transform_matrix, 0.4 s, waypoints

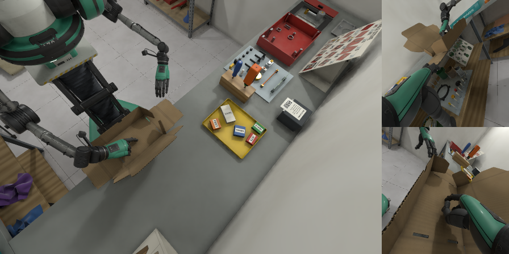R 468 -41 823, 2 11 -99, 19 98 11, 0, tips 33 78 94, 29 110 122, 5 41 64, -9 38 59, -22 38 54. L 281 315 788, 23 -24 -94, -68 66 -33, 96, tips 15 36 106, 21 -130 107, 4 -130 108, -13 -131 105, -30 -123 86. Base. Camera 813 1 1673, -24 30 -92, 68 73 6
right matrix: -0.982 0.187 0.016 0.468 0.188 0.976 0.110 -0.041 0.005 0.110 -0.994 0.823; gripper: 0.000; thumb: 0.033 0.078 0.094; index: 0.029 0.110 0.122; middle: 0.005 0.041 0.064; ring: -0.009 0.038 0.059; little: -0.022 0.038 0.054
left matrix: -0.700 -0.677 0.225 0.281 -0.714 0.659 -0.238 0.315 0.013 -0.328 -0.945 0.788; gripper: 0.096; thumb: 0.015 0.036 0.106; index: 0.021 -0.130 0.107; middle: 0.004 -0.130 0.108; ring: -0.013 -0.131 0.105; little: -0.030 -0.123 0.086
base: 0.000 0.000 0.000

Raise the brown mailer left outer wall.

right matrix: -0.983 0.185 0.012 0.467 0.186 0.978 0.097 -0.042 0.006 0.097 -0.995 0.820; thumb: 0.033 0.078 0.095; index: 0.029 0.107 0.122
left matrix: -0.681 -0.677 0.279 0.311 -0.732 0.623 -0.274 0.305 0.012 -0.391 -0.920 0.751; thumb: 0.015 0.037 0.107; ring: -0.012 -0.131 0.105; little: -0.030 -0.125 0.083
